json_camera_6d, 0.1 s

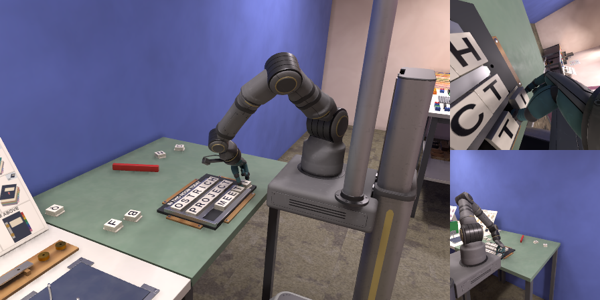R 68 116 1285, 28 94 19, 45 -31 84, 26, tips 13 13 104, 12 65 105, 6 38 53. Base. Camera 587, 3 -93 -35
{"arm": {"position": [0.068, 0.116, 1.285], "rotation": [-0.851, 0.147, 0.505, 0.446, -0.306, 0.841], "gripper": 0.026, "thumb": [0.013, 0.013, 0.104], "index": [0.012, 0.065, 0.105], "middle": [0.006, 0.038, 0.053]}, "base": [0.000, 0.000, 0.000]}

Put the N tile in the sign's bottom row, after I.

{"arm": {"position": [0.057, 0.123, 1.264], "rotation": [-0.851, 0.147, 0.504, 0.446, -0.305, 0.841], "gripper": 0.031, "thumb": [0.013, 0.009, 0.104], "index": [0.012, 0.069, 0.105], "middle": [0.006, 0.037, 0.057]}, "base": [0.000, 0.000, 0.000]}
